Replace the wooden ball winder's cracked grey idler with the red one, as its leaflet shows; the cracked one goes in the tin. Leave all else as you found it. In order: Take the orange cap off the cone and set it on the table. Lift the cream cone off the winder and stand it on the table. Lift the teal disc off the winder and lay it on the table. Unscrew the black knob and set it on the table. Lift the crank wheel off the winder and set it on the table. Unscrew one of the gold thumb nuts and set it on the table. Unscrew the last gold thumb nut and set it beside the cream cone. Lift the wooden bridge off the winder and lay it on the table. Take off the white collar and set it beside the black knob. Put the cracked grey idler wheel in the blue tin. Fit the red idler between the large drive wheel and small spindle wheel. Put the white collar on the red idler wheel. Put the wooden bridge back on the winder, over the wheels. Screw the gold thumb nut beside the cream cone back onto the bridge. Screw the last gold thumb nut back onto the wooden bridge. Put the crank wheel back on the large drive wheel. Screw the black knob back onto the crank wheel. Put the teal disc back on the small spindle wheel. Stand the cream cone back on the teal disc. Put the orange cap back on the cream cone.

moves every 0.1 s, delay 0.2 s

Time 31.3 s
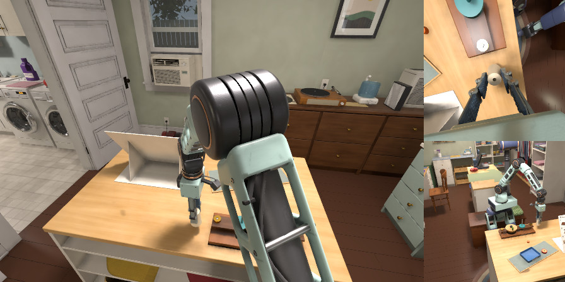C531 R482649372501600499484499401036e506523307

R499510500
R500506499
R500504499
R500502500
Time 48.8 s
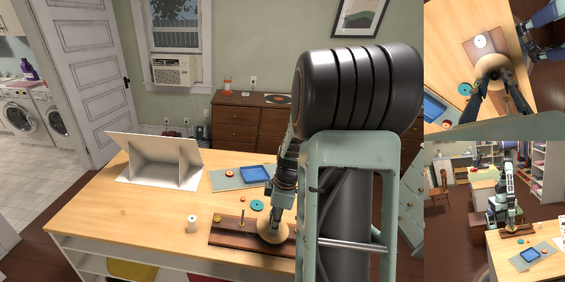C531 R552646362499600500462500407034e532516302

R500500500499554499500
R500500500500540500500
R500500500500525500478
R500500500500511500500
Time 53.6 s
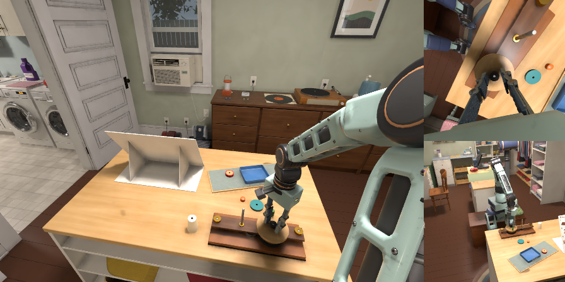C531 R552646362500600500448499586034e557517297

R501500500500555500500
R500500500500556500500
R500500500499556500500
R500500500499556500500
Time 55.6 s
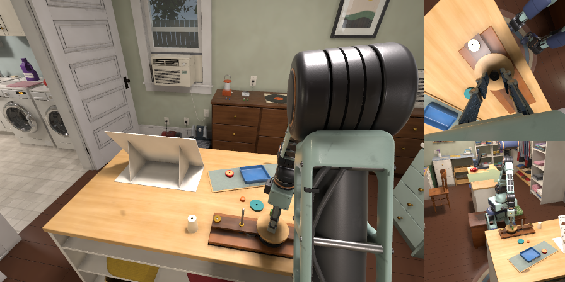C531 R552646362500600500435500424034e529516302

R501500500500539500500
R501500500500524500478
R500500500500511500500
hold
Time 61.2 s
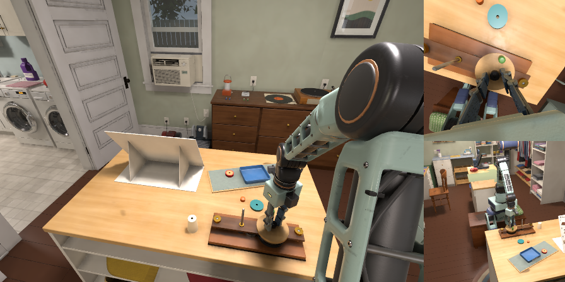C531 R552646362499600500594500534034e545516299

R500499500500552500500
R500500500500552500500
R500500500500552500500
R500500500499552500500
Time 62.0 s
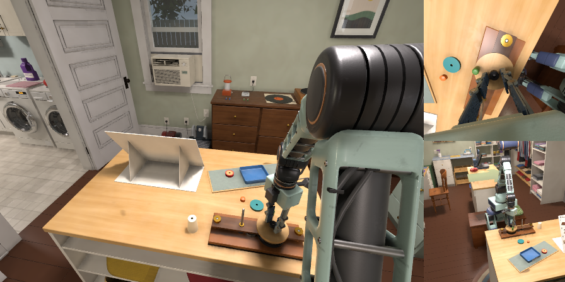C531 R552646362500600500537500407034e536516301

hold
hold
hold
R500500500500500500500
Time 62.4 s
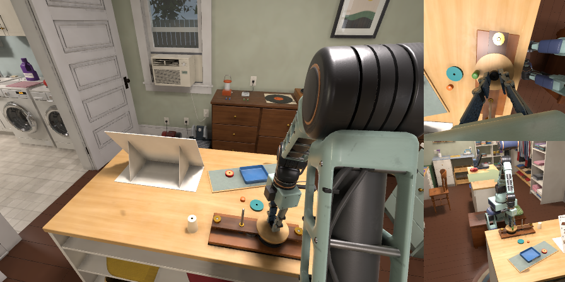C531 R552646362500600500522500402024e535516301

hold
hold
R500500500500488500500
R500500500500475500500
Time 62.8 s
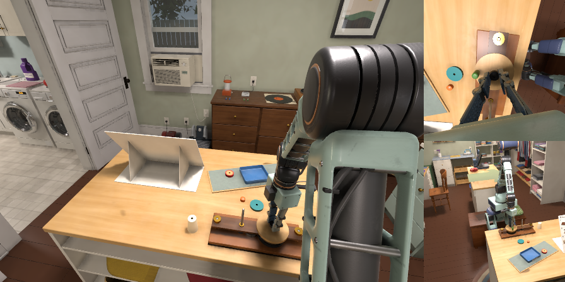C531 R552646362500600500522500402023e535516301

R500500499500463500500
R500500499500453500500
R500500499500449500500
R500500499500447500500
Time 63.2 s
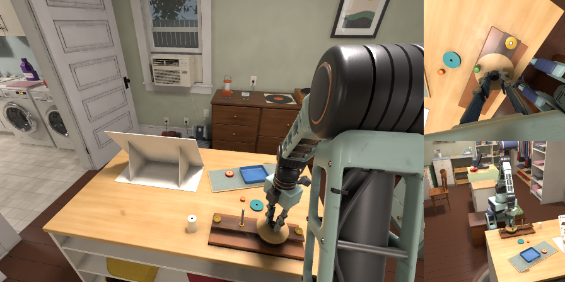C531 R552646362500600500562500421023e537515300

R499500499500447501500
R499500499500448501500
R499500499500447500500
R499500499500447501500
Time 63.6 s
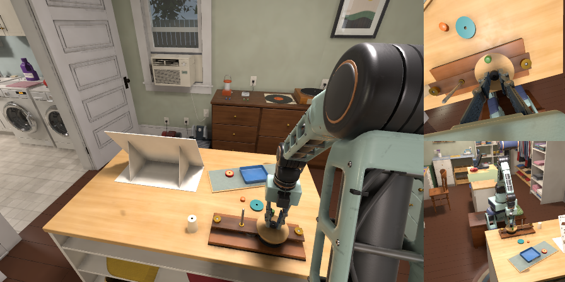C531 R552646362500600500599500489023e541515299

R499500499500448501500
R499500499500448500500
R499500499500447501500
R499500499500447501500
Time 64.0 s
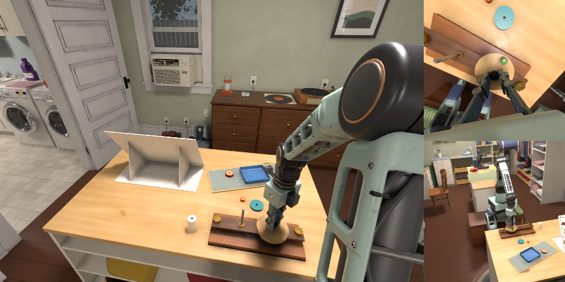C531 R552646362500600500577500563023e546516298

R499500499500447501500
R499500499500447501500
R499500500501448501500
R499500500501447501500
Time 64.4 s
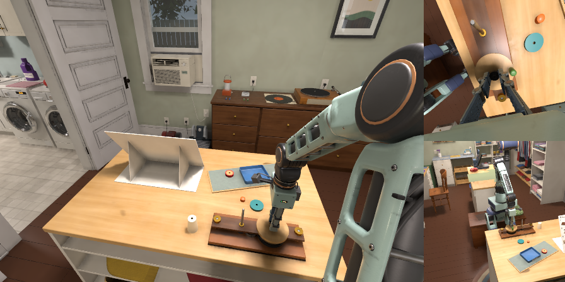C531 R552646362500600500508500600023e551516298

R499500500501448501500
R499500500500449501500
R499500500500458500500
R499499500500469500500
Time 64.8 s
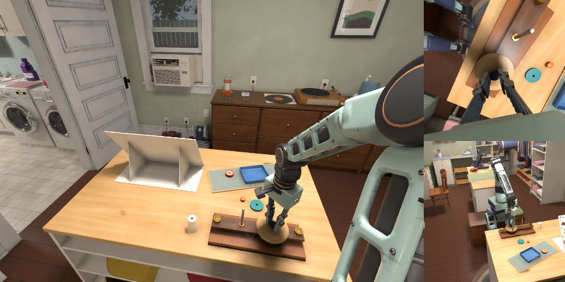C531 R552646362500600500434500575023e556517297

R499498500500484501500
R499498500
R499497500
R499497500
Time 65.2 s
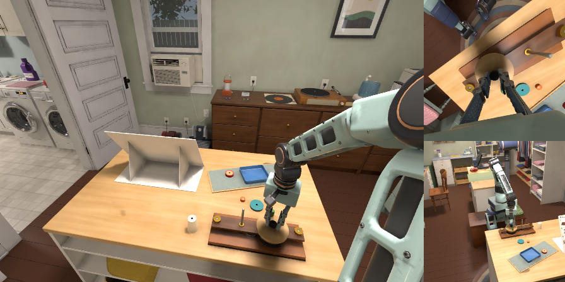C531 R552645362500600500411500545023e560518296

R499498500500500500500
hold
hold
R499485500
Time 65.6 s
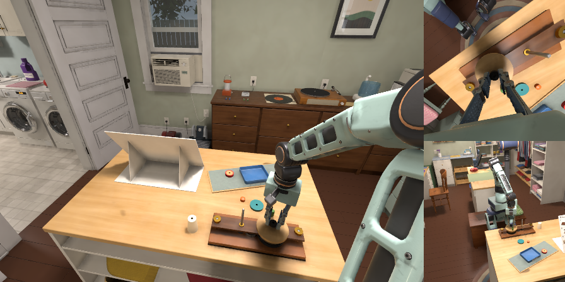C531 R552644362500600500410500544023e560518295

R500471501500501500500
R504470507500504500500
R509481516500508500500
R516494530500515500500
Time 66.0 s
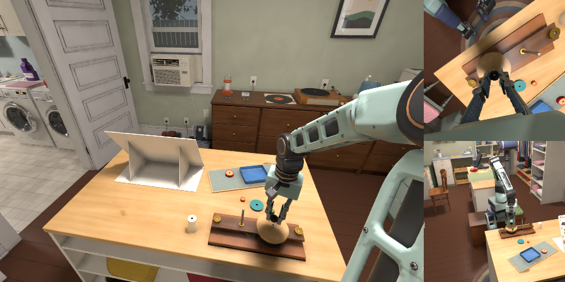C531 R552636363500600500411500545023e558516292

R520505540500520500500
R521515543500521500500
R521522542500520499500
R520527540501519499500
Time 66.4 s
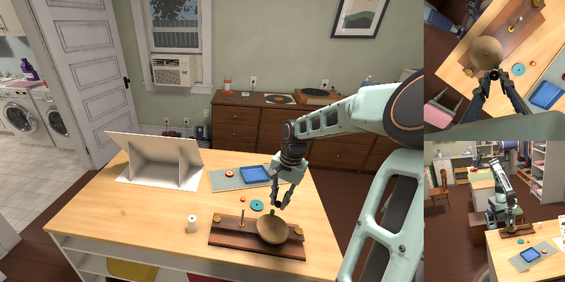C531 R559635376499600500424500565023e561520298

R518532537501518499500
R516537531501516499500
R513539524502512499500
R508534515502508499500
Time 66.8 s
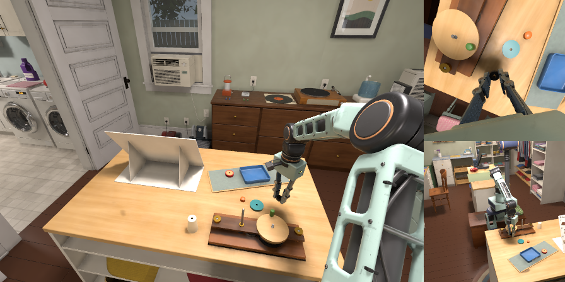C531 R567648393499600499446501584023e566534315

R503527507
R501517503
R500510500501500500500
R500506499
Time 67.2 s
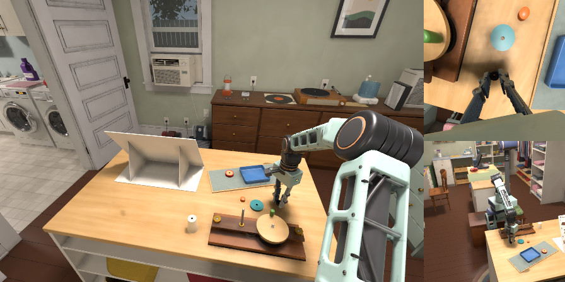C531 R570661399500600500454500589023e568544324

R500504500
R500502501
R500502500500500500511
hold
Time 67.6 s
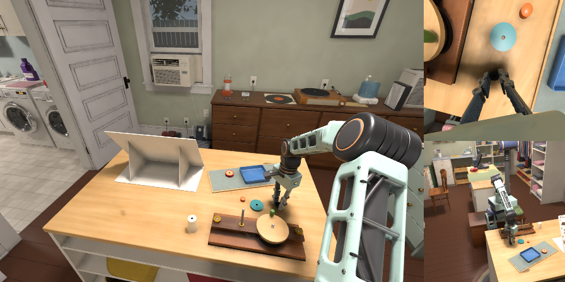C531 R570664399500600500454500589023e568546325

hold
hold
hold
hold
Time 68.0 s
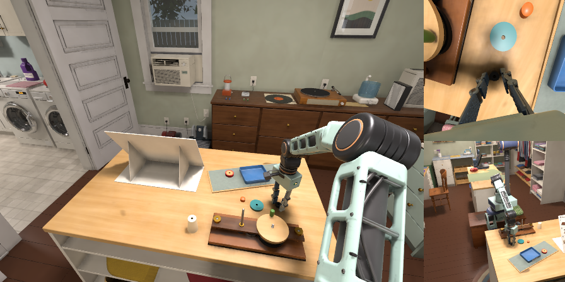C531 R570664399500600500454500589034e568546325

R500484500
R500467499500501500540
R497455493500504500540
R492454484499508500540
R486457473499513500540
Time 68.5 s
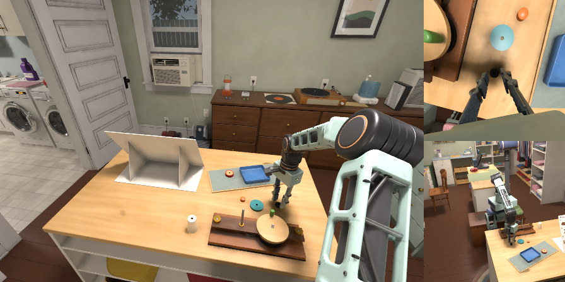C531 R570657399500600501455499589034e567542323

R481463464499518500540
R479472458499521500540
R477480454499523501540
R476490453499524501530
